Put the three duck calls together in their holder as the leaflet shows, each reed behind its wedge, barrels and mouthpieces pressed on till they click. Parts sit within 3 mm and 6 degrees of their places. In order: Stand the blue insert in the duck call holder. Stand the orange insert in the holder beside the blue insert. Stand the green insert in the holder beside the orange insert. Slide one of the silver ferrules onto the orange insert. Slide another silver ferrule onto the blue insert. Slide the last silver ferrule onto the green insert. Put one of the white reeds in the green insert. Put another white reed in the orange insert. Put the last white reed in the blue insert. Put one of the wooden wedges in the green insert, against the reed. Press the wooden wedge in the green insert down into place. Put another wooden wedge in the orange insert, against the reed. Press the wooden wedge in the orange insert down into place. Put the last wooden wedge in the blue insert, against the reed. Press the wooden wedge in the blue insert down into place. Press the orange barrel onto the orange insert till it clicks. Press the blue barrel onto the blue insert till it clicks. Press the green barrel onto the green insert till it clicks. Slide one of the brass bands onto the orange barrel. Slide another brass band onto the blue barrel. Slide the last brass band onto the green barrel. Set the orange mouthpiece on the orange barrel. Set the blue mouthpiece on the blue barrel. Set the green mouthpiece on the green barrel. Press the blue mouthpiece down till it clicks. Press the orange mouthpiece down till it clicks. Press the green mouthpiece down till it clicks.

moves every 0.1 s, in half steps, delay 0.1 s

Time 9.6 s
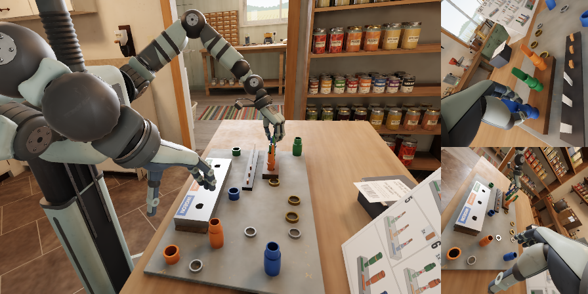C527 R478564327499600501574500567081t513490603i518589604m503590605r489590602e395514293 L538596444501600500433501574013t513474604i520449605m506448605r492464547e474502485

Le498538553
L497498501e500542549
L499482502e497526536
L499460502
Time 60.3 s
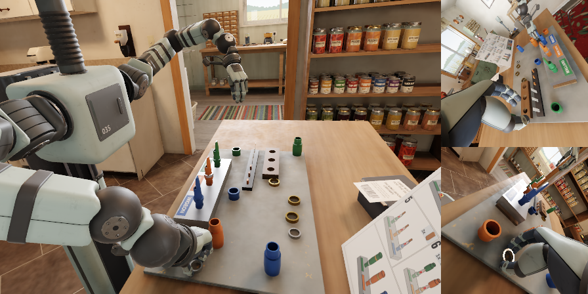C527 R477613332500600501539499592024t513520605i520556606m505557606r491534555e413527292 L509563460501600500463501593027t512481605i520441605m505441605r492466556e448515525

Rr500500498
Rt500507499i500498499m500498499r500500497
hold
hold
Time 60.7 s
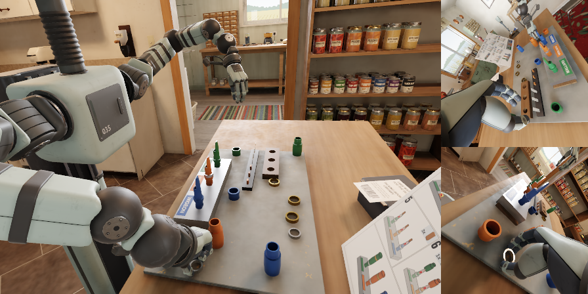C527 R477613332500600501539499592023t513521605i520556605m506557605r491534553e413527292 L509563460501600500463501593027t512481605i520441605m505441605r492466556e448515525

hold
hold
R499480502
R498454503
R498424508e478478498
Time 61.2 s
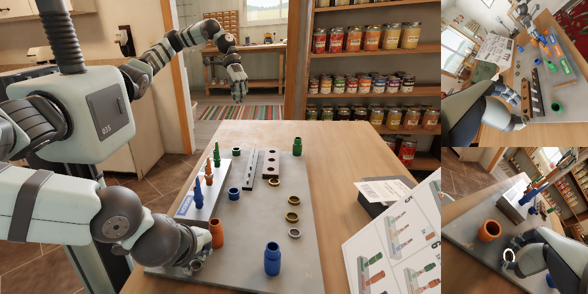C527 R477612332500600501539499592023t513521605i520556605m506557605r491534552e413526292 L509563460501600500463501593027t512481605i520441605m505441605r492466556e448515525

R494402513e474472501
R495392523e480464506
R496394537e489462510
R498410562497500501500e503462514
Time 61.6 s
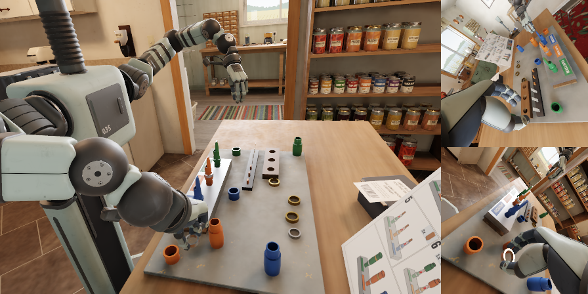C527 R477593335501600501539498592023t512521605i520556605m506557605r491534552e407520292 L509563460501600500463501593027t512481605i520441605m505441605r492466556e448515525

R497432582
R498460599
R496484607
R495502600t502505499i499497500r500501499
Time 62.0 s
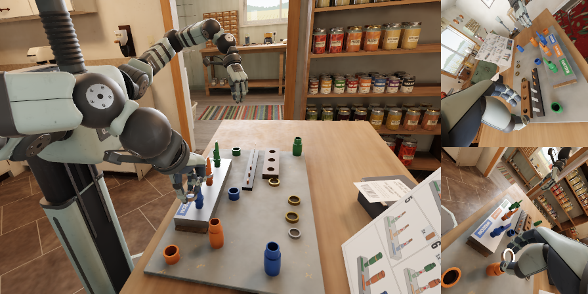C527 R477579348500600500539500592023t512521605i520556605m506557605r491534552e410513296 L509563460501600500463501593027t512481605i520441605m505441605r492466556e448515525

R497508587
R498514562
R498516541
R498512520
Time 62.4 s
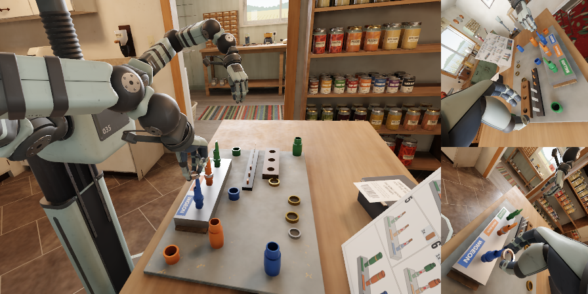C527 R477580369500600500539500592023t514521605i520556606m506557605r491535552e420509301 L509563461501600500463501593027t512481605i520441605m505441605r492466556e448515525

hold
hold
hold
Rt499505499
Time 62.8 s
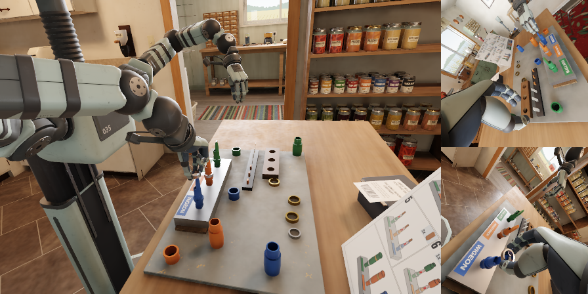C527 R477581372500600501539499592023t514521605i520556606m506557605r491535552e422509302 L509563460501600500463501593027t512481605i520441605m505441605r492466556e448515525

hold
hold
R499500497
hold
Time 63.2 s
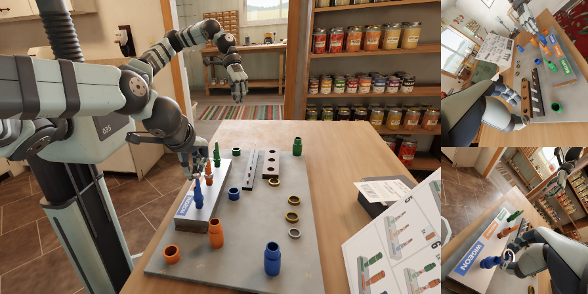C527 R477581372500600501539499592023t513521605i520556606m506557605r491535552e422509302 L509563461501600500463501593027t512481605i520441605m505441605r492466556e448515525

hold
hold
R496502500503500502500
R496506500505500503500
R497518498505500503500
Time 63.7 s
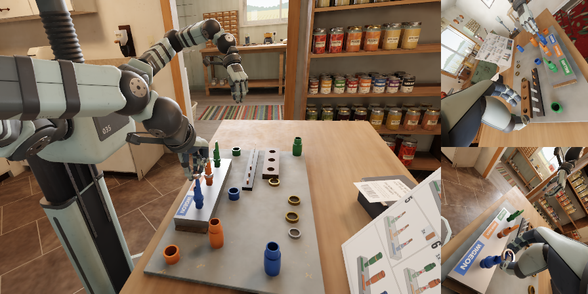C527 R477582372499600502539499592023t513521605i520556606m506557605r491535552e422509302 L509563461501600500463501593027t512481605i520441605m505441605r492466556e448515525

R498528499
R498538499
R500542500
R498538499e515524498
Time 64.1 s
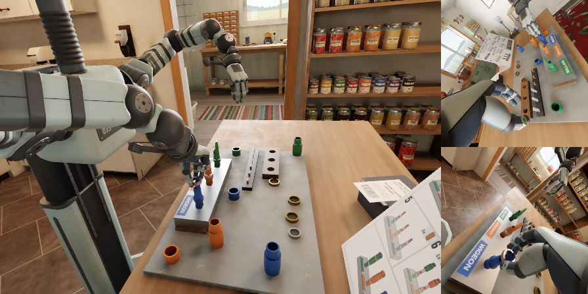C527 R477587372498600504539497592023t513521605i520556606m506557605r491535552e423512301 L509563460501600500463501593027t512481605i520441605m505441605r492466556e448515525

R498532499
R497522501
R497518501
R497514501
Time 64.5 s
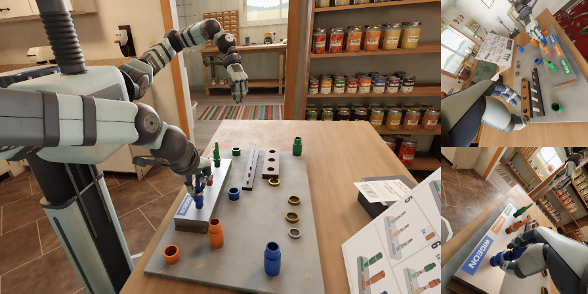C527 R477594372498600504540497592023t513521605i520556606m506557605r491535552e426516301 L509563460501600500463501593027t512481605i520441605m505441605r492466556e448515525

R498512499
R498508499
R498506499
hold
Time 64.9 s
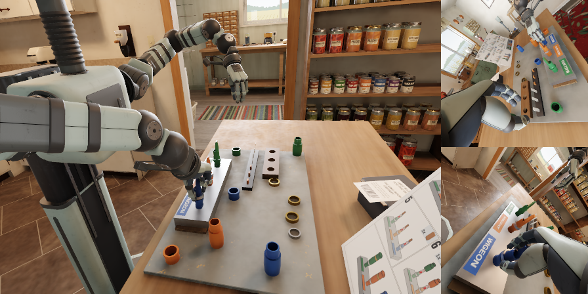C527 R477597372498600504540497592023t513521605i520556606m506557605r491535552e427517301 L509563460501600500463501593027t512481605i520441605m505441605r492466556e448515525

hold
hold
Rt501503500i500498500m500499500
Rt501500500i500499500m500499500
Rt500499500i500501500m500501500
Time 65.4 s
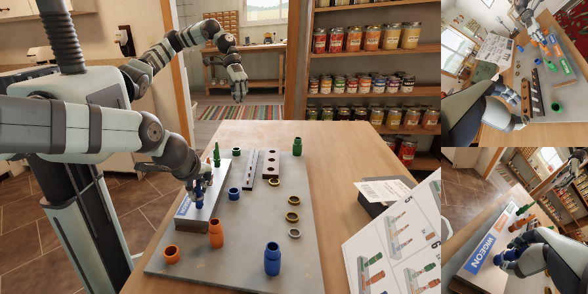C527 R477597372498600504540497592023t513521605i520556606m506557605r491535552e427517301 L509563460501600500463501593027t512481605i520441605m505441605r492466556e448515525

hold
Rt500499500i500502500m500502500
Ri500502500m500502500
Rt500496500i500505500m500505500
Rt500495500i500506500r500499502
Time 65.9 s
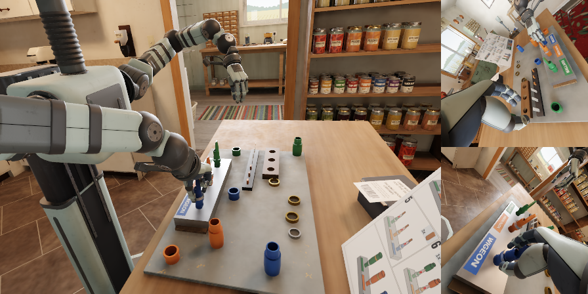C527 R477597372498600504540497592027t513519605i520558606m506559605r491535552e427517301 L509563460501600500463501593027t512481605i520441605m505441605r492466556e448515525

Rt500497500r500499503
hold
Ri500500499r500500502
hold
hold
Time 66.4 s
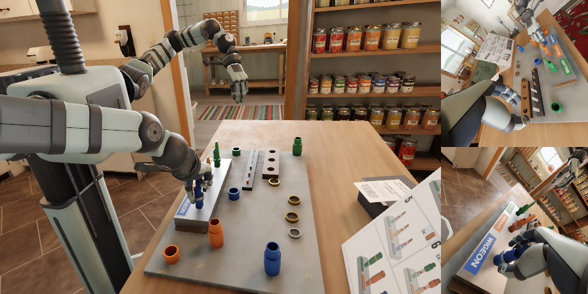C527 R477597372498600504540497592035t513515605i520563605m506563605r491534555e427517301 L509563460501600500463501593027t512481605i520441605m505441605r492466556e448515525

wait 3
R496488500
R496468500
R498440499500504500500
R498416499500510500500
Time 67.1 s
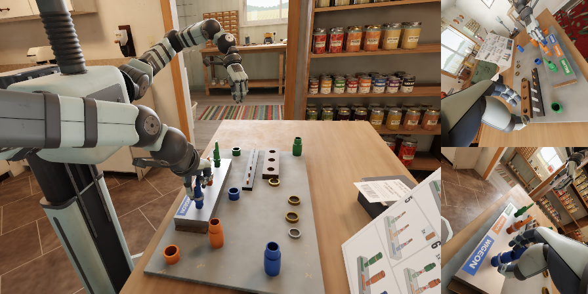C527 R477593372498600504540497592035t513515605i520563605m506563605r491534555e426516301 L509563460501600500463501593027t512481605i520441605m505441605r492466556e448515525

R517416492498516499500
R552440480498522499500
R582468468500526500500
R597486463500526500500e537500520
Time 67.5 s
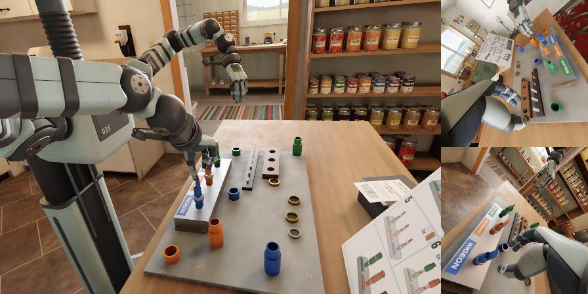C527 R484579369499600503551498586035t513515605i520563605m506563605r491534555e422509302 L508563461501600500463501593027t512481605i520441605m505441605r492466556e448515525

R600494462498528499500e544504524
R596496465498530499500e546504528
R594502464498530499500e547506531
R594508464499530497500e552512534
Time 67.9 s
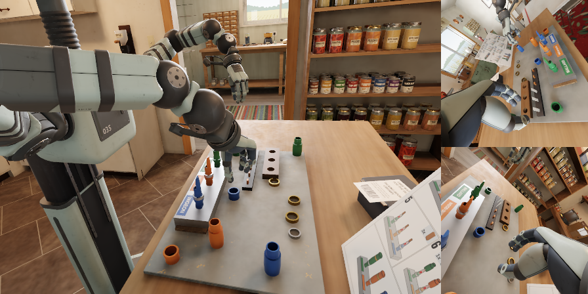C527 R505578361499600503568499574035t513515605i520563605m506563605r491534555e430509307 L509563460501600500463501593027t512481605i520441605m505441605r492466556e448515525

R592524464499528497500e554522535
R588540467498528499500e556534534
R576560471498526499500
R560576478498524499500
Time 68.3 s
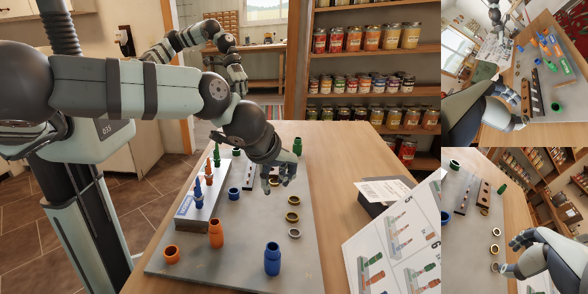C527 R525584354500600502581499558035t513515605i520563605m506563605r491534555e441513314 L509563461501600500463501593027t512481605i520441605m505441605r492466556e448515525

R540582484499518497500
R522578490499510497500
R509564494499506497500
R503550495
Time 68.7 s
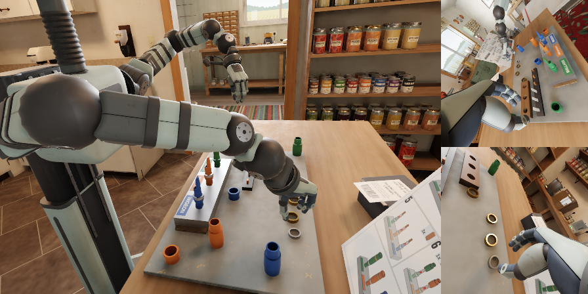C527 R532601351500600501587499549035t513515605i520563605m506563605r491534555e449523318 L509563461501600500463501593027t512481605i520441605m505441605r492466556e448515526

R501532498500500500500
hold
R497502501
R496498500
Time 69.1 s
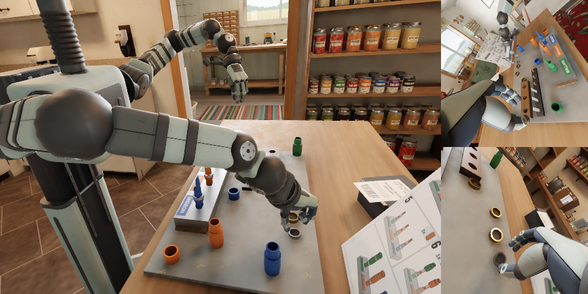C527 R533607350500600501587499549035t513515605i520563605m506563605r491534555e451527319 L509563461501600500463501593027t512481605i520441605m505441605r492466556e448515526

hold
hold
R498514496
R498528496
R498532496
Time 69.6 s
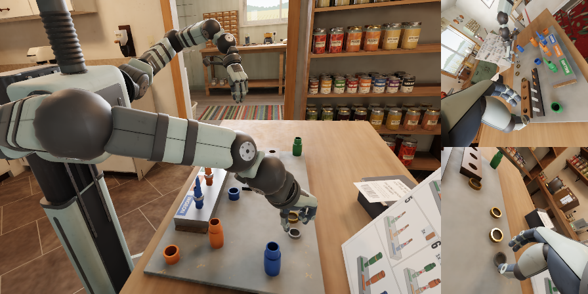C527 R533608350501600501587499549035t513515605i520563605m506563605r491534555e451528319 L509563461501600500463501593027t512481605i520441605m505441605r492466556e448515525

R498524499
hold
hold
R497500498t500500499
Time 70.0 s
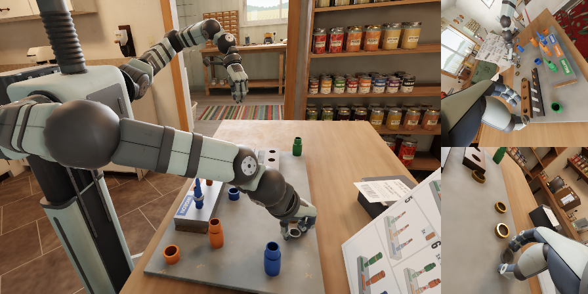C527 R533613350500600501587499549035t513515605i520563605m506563605r491534555e452531319 L509563461501600500463501593027t512481605i520441605m505441605r492466556e448515525

hold
hold
R498500499
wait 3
Rt500501500i500499500m500499500
Rt500505500i500495500m500495500
Rt500508500i500492500
Rt500509500i500496500m500495500
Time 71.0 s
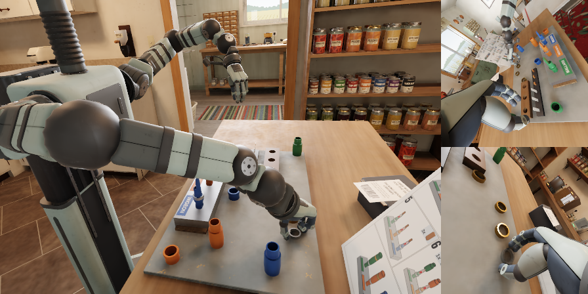C527 R533613350501600501587499549033t513516604i520561605m506562605r491534555e452531319 L509563461501600500463501593027t512481605i520441605m505441605r492466556e448515525

Rt500503500i500495500m500495500
Rt500498500i499500500m500495500
Rt500502499i499498499m500499499
Rt500504499m500501499r500500498
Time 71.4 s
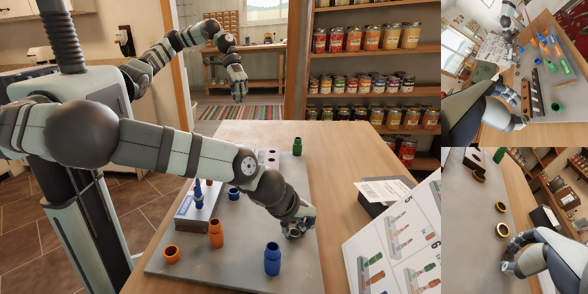C527 R533613350500600501587499549024t513520604i520557605m506556605r491534555e452531319 L509563461501600500463501593027t512481605i520441605m505441605r492466556e448515525

Ri500498500m500501500
Rr500500498
hold
hold
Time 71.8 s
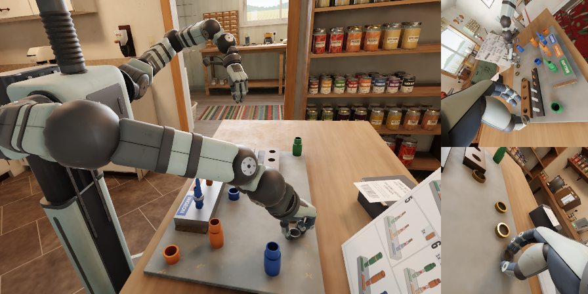C527 R533613350500600501587499549024t513520604i520557605m506557605r491534553e452531319 L509563461501600500463501593027t512481605i520441605m505441605r492466556e448515525

R496480500
R495456501
R491426506
R485410517e483456494
